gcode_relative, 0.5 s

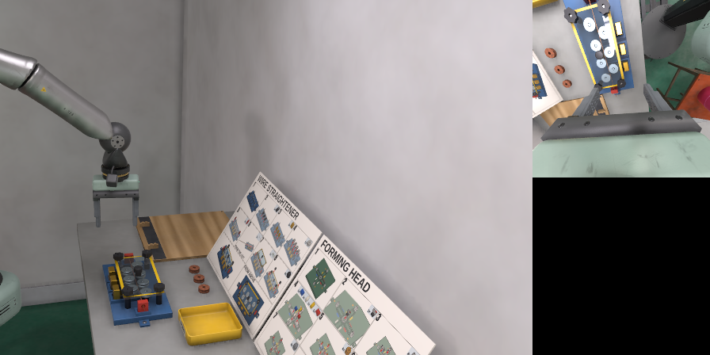R 279 -269 171, 1 0 -100, -50 87 0, 80. Base. Camera -945 -993 807, 91 25 -33, 29 -96 7

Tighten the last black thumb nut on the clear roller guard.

G91 G1 X-19.0 Y-8.8 Z19.7 A-0.4 B0.1 C11.0 S79.9
